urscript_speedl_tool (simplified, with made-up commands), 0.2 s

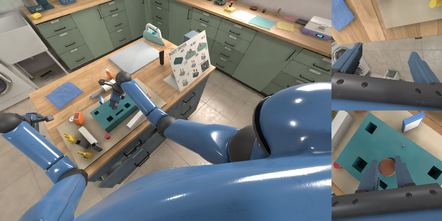R -329 628 448, -55 83 -3, -5 0 100, 34. L -656 605 274, -38 87 32, 18 41 -89, 94. Base. Camera 1640, 0 85 53, 100 0 0

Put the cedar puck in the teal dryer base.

right: speedl(in_tool([-0.009, 0.009, 0.077, 0.00, 0.01, 0.02]), a=5)
right: rq_move(254)
left: speedl(in_tool([0.000, 0.000, 0.000, 0.00, 0.00, 0.00]), a=5)
left: rq_move(0)
set_base([0.000, 0.000, 0.00])
